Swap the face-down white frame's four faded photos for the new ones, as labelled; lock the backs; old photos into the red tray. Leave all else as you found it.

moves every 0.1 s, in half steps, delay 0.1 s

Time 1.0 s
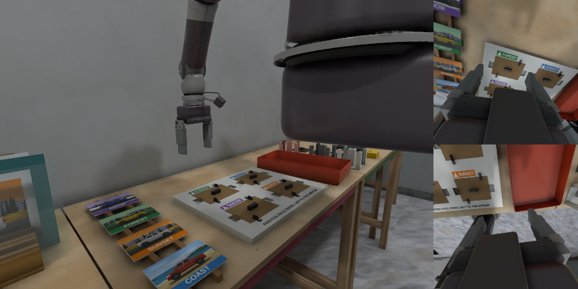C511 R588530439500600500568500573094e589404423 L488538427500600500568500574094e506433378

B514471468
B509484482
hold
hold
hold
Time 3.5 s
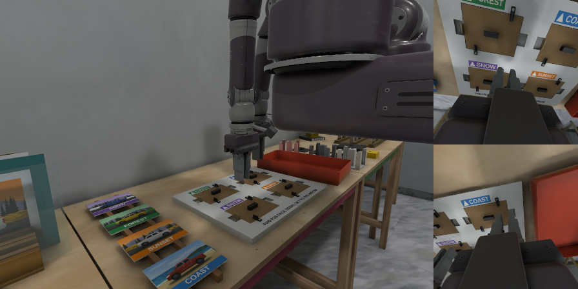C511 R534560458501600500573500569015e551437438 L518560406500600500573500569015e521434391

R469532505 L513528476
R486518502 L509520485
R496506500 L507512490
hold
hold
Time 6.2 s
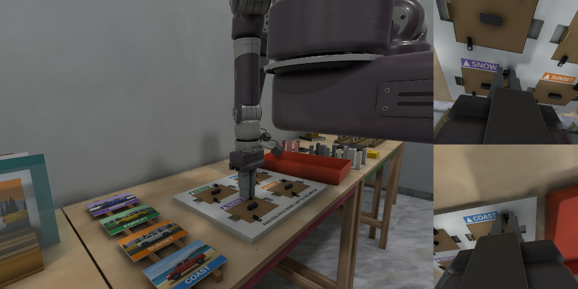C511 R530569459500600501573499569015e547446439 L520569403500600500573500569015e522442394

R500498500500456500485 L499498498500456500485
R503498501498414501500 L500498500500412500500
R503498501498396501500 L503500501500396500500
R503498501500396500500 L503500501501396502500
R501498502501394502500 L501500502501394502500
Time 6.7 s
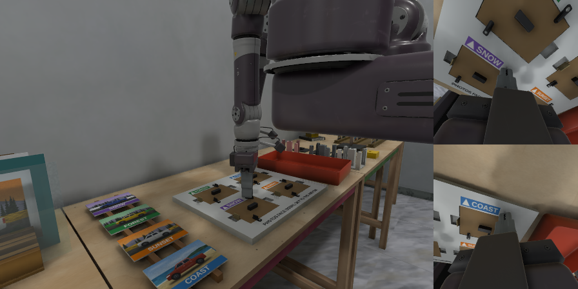C511 R530569459500600500511500599002e548446440 L520569403500600500510500599003e522442394

R501498502501394502500 L502500504500394500500
R499498503501394502500 L502500504500394500500
R498498501500402500500 L500500504501404502500
R498498501500440500500 L499500503501440502500
R499498498500478500500 L501500502501478502500
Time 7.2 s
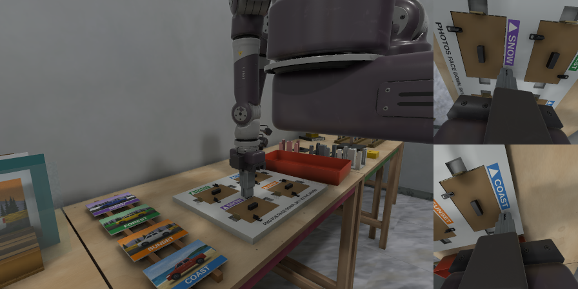C511 R530569460500600500433500574002e548447440 L520569403500600500432500573003e521442395

hold
hold
L501498497500500500500
hold
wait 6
R501498497500500500513 L501498497500500500512
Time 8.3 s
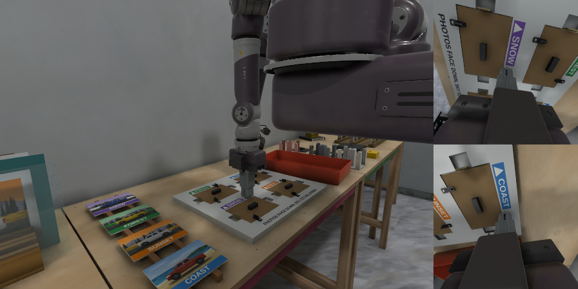C511 R530569460500600500431500573002e548447440 L520569403500600499431500572003e522442395

hold
hold
hold
hold
R499490498500510500500 L499490498502510499500
R499476498500526500500 L500476500502526499500
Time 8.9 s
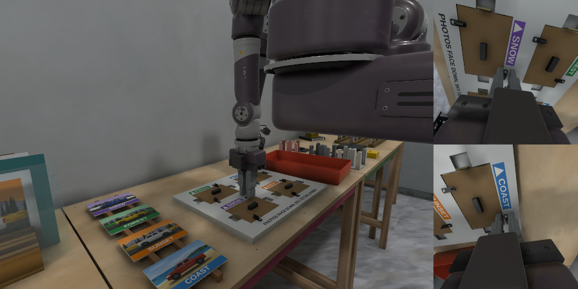C511 R530568460500600500433500575015e548446440 L520568403500600500433500574015e521441394

R502470490500536500500 L500472491502536499500
R503476479500538500500 L503478477500538500500
R505486458499536498500 L503488459500536500500
R505492443499530498500 L506496440500532500500
R505498434500528500500 L504500428500528500500
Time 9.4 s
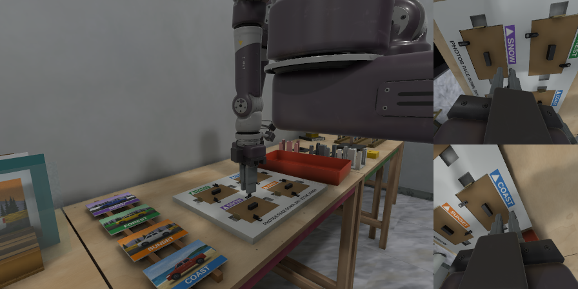C511 R530564453500600499460501592015e547440435 L520563397500600501460500592015e522437386

R507500424502530499500 L506504413500530500500
R508504413500534500500 L508506402500536500500
R509506414500538500500 L508508406498538501500
R509508428500540500500 L505512421497538499500
R505506458500556500500 L505510449497556499500
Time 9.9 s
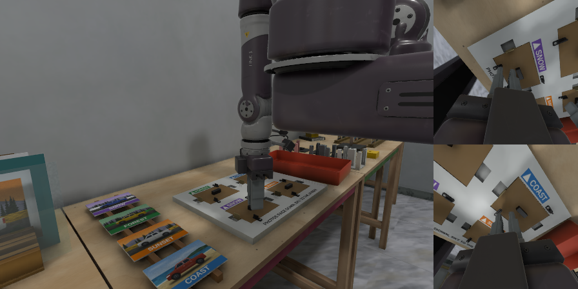C511 R532565432500600500492500600015e541439425 L522565375500600501492499600015e524439365

R501504484499580498500 L503504479498580501500
R500500500499594498500 L502500495498592501500
R499498503500596500500 L501500497499596498500
R500502500500576500500 L501504497499576498500
R499508498500548500500 L500508496500548500500
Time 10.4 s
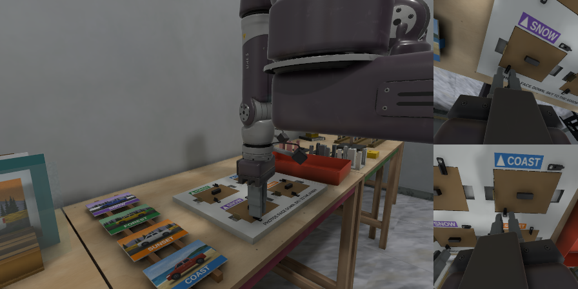C511 R532566430500600500565500576015e540439424 L522566372500600500564500577015e524440362

R500514500500524500500 L501512497500524500500
R500514500 L502514499
R502508499
L501502497
hold
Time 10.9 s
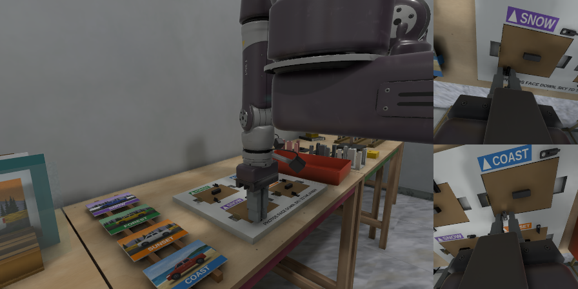C511 R532569430500600499573500569015e539442424 L522569372500600500572500569015e524442363

hold
L503498501501502502500
L504498505
L504498505
L503498503
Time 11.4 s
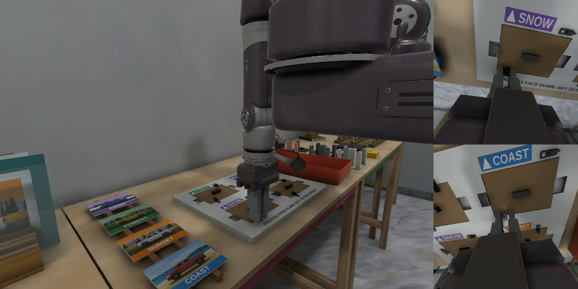C511 R532569430500600499572500569015e539442424 L523569373500600500573500569015e524442366

R501498497
hold
hold
hold
R501498497500456500485 L500498500500458500485
R501498497500412500500 L499498498500414500500
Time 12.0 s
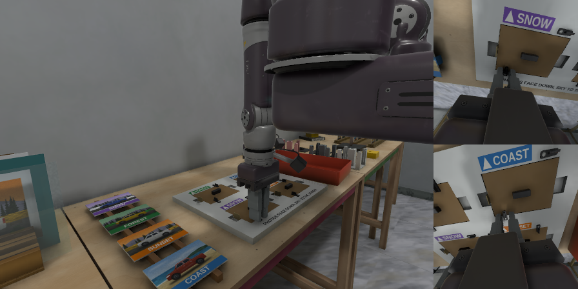C511 R532569430500600499563500578003e539442424 L523569373500600500564500577005e524442365

R500500496500396500500 L500500496500396500500
R500500496501396502500 L502500495500394500500
R501500497498396501500 L503500497500394500500
R501500497498396501500 L504500498498396501500
R501500497498396501500 L504500498498396501500
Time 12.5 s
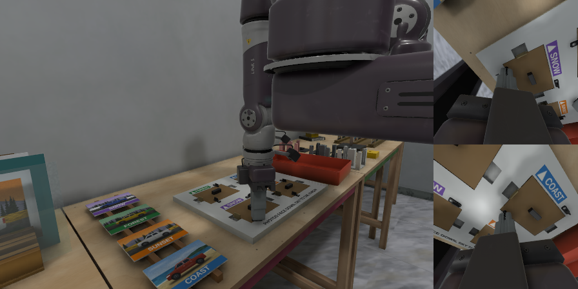C511 R532569429500600500471500596003e539442424 L522569373500600500472500596003e524442364

R501500497499402503500 L503500501501402502500
R501500497501438502500 L501500502501438502500
R501500497501478502500e527504483
Re521504488
Re517502490
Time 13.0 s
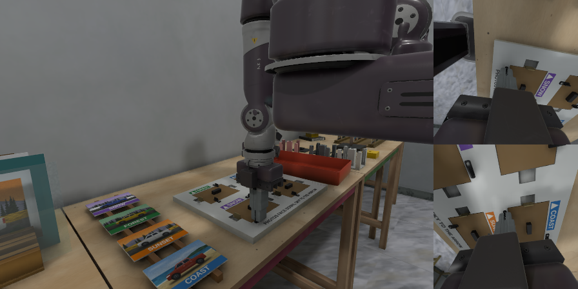C511 R532569429500600500431500572003e539442423 L523569372500600499431501573003e524442364

hold
hold
R502500499500502500512 L502500504501500502513
hold
hold
L500498500
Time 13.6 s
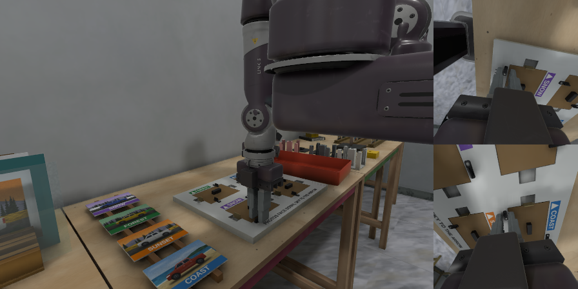C511 R532569429500600500431500572015e539442423 L523569373500600499431500573016e525442364

R501494497500502500500 L501494497502504499500
R501482497500516500500 L501484497502516499500
R503472497500530500500 L499474498500530500500
R511474491500536500500 L493474508500538500500
R523482478500538500500 L481482522500540500500
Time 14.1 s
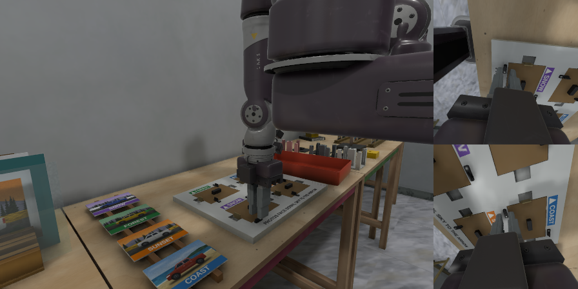C511 R532565429500600500442500582015e540438423 L522565373500600500443500582016e524438364

R545492455500540500500 L459490545500538500500
R565498435500538500500 L436496567500538500500
R573502429502536499500 L430502572500536500500
R570504433500534500500 L431504571500534500500
R561506441500534500500 L442506562501534502500
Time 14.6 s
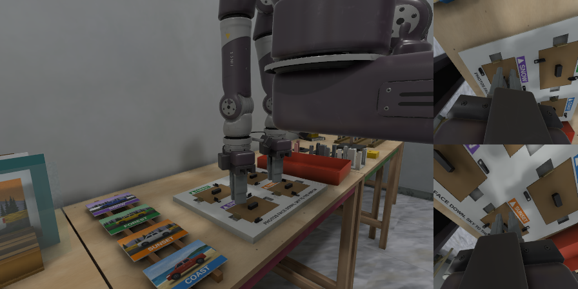C511 R546564414500600501475499597015e540437416 L508564388501600500475500597016e509437381

R547506454500532500500 L454508549501532502500
R534506464499538498500 L466508536503538501500
R519504480497564499500 L481504520503562501500
R506500493498586501500 L493498508503586501500
R502498499500596500500 L501496502501594502500
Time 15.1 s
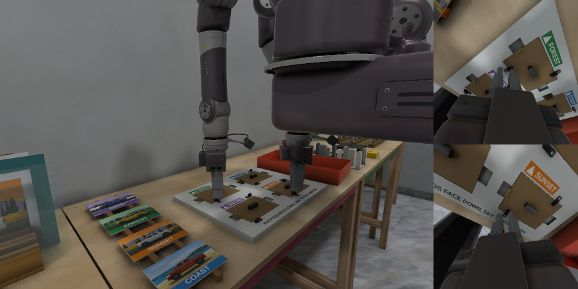C511 R556566405500600500521500598015e539441411 L499566397500600500521500598016e503439389

R502500499500588500500 L500500500500586500500
R500508500500564500500 L500506500500562500500
R500514500500538500500 L501512497500536500500
R499514498 L502514499
R501510497500504500500 L502512499
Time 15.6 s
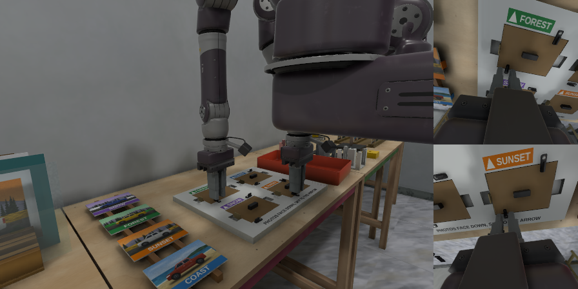C511 R556568405500600500572500569015e538443412 L499568398500600500572500569016e502441390

hold
R502500499
hold
hold
R501498497500460500485 L499498498500462500485
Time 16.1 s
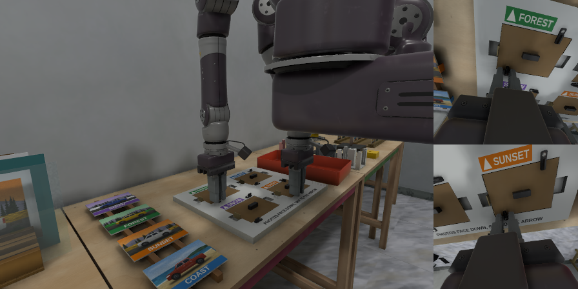C511 R556569405500600499572500569015e538444412 L499569398500600500572500570016e502442390

R498498496500420500500 L501498497501422502500
R498500496500402500500 L501498497501402502500
R500500496500396500500 L501498497500398500500
R502500495500394500500 L502498499500396500500
R502500495498394501500 L502498499501394502500
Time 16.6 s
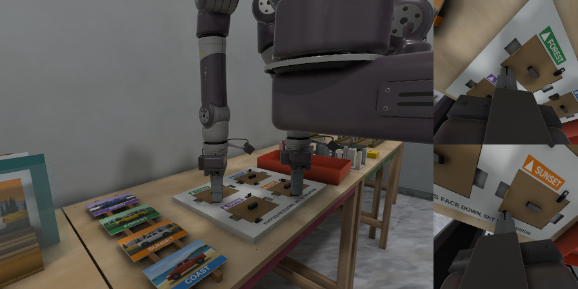C511 R555569405500600500494500600003e538444411 L498569397500600500494500600003e502442389

R502500495498394501500 L503498501501394502500
R502500495498398501500 L503498501501398502500
R502500495498430501500 L501498502501432502500
R503500497498470501500 L501498502500472500500
hold
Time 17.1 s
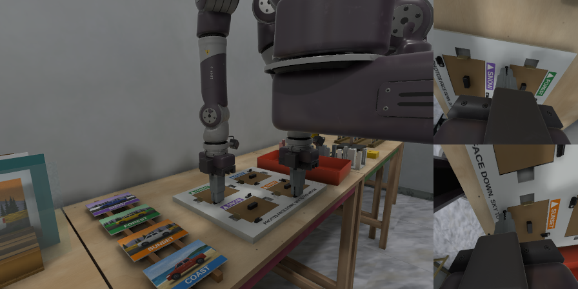C511 R556569404500600500430500572003e538444410 L499569397500600500431500572003e502442389

hold
R502498499500500500500
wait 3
R501498497500500500513 L501498502501502502513
hold
L502498499
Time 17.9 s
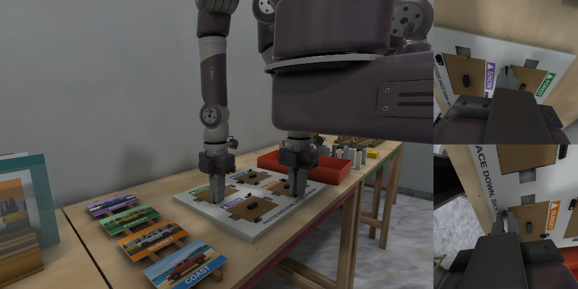C511 R556569404500600500430500572016e538444410 L499569397500600500431500572016e503442389

hold
hold
R502490499500510500500 L501490497500510500500
R502476499500526500500 L501476497500524500500
R503476501500528500500 L501474502500528500500
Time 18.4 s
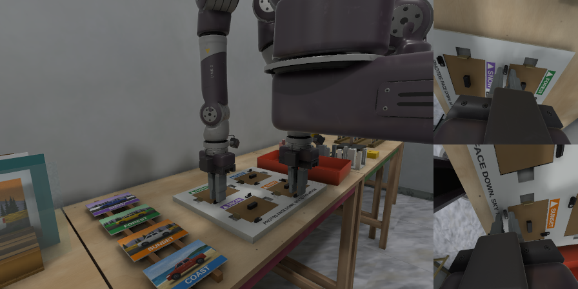C511 R556567404501600500437500578016e538442410 L498566397500600500437500578016e503440389

R500484504501522502500 L501484506500522500500
R500492509500516500500 L502492508499516498500
R498494510500514500500 L502494508499512498500
R498494510500514500500 L501494506500512500500
R500494513500514500500 L499494512500516500500
